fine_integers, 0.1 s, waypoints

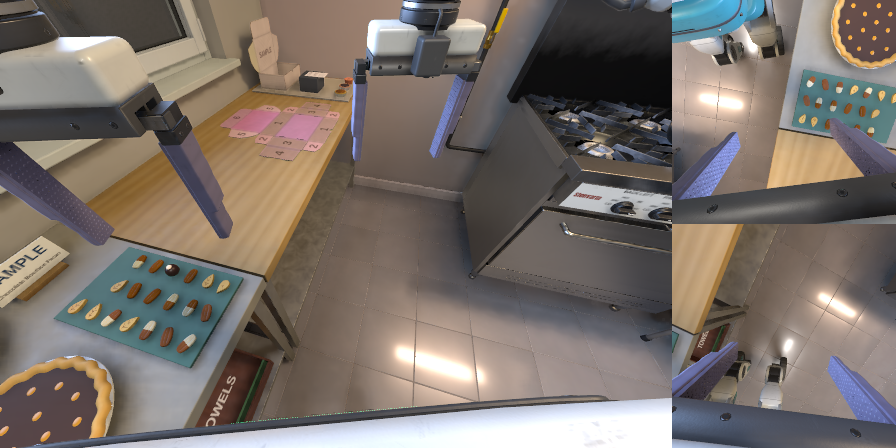R 491 -135 282, 0 0 -100, 0 -100 0, 128. L 326 183 295, 0 0 -100, 0 100 0, 128. Base. Camera 149 -5 492, 65 -5 -76, -7 -100 0
49085,-13535,28153,-31409,10,27,12800,32644,18286,29506,20,-31396,16,12800,0,0,0

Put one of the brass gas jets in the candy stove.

48943,-13475,28215,-31409,11,-9,12800,32564,18200,29556,20,-31419,16,12800,2720,-1,18
